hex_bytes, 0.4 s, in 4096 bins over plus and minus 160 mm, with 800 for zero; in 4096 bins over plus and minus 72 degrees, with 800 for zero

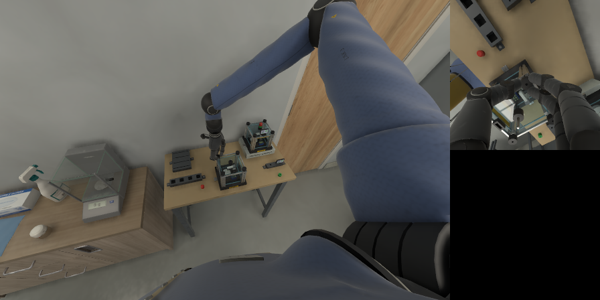R -45 693 574, 2 100 6, 38 -6 92, 11, tips 0 -17 175, 15 16 176, -15 16 177. Base. Head -14 48. Camera 858, 0 75 67, 100 0 0

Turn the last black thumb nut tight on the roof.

82880A8017FC7B7CACFFF800800800800800800800800800800800800800800
